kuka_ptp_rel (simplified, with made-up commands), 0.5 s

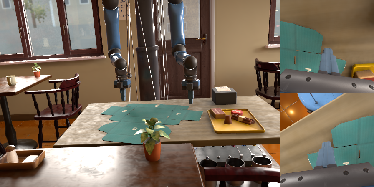R joints -15 -14 106 0 -91 32, 336 -147 45, 0 0 -100, 29 96 0, 0. L joints 6 5 87 0 -91 -23, 462 257 46, 0 0 -100, 29 96 0, 0. Torso joints 753. Base. Camera 1863 86 484, -96 -8 -26, -6 100 -7

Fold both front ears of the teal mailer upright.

R: PTP_REL {A1 0.05, A2 -0.09, A3 0.06, A4 0.00, A5 0.02, A6 -0.05}
R: GRIP(0.8)
L: PTP_REL {A1 0.07, A2 -0.06, A3 0.01, A4 0.00, A5 0.04, A6 -0.07}
L: GRIP(0.4)
SET_torso({t1 -3.0})
